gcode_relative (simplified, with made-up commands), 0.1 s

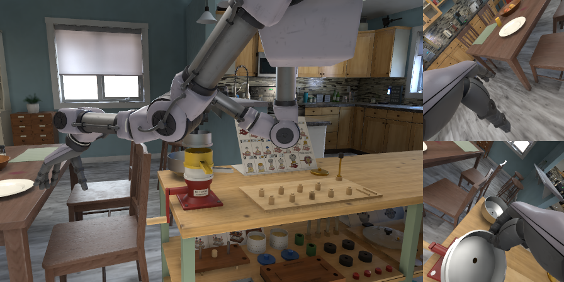R 346 -377 1061, -1 5 -100, 50 -87 -5, 0, tips 15 41 124, 21 51 125, 5 50 125, -12 43 56, -28 40 50. L 640 -24 945, 0 0 -100, -100 0 0, 96, tips 15 12 123, 26 -105 124, 5 -106 125, -16 -106 122, -40 -102 103. Base. Camera 35 688 1241, 22 -96 -19, -97 -23 0

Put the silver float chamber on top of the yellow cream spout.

M100 (base) 0.5 -0.8 0.0
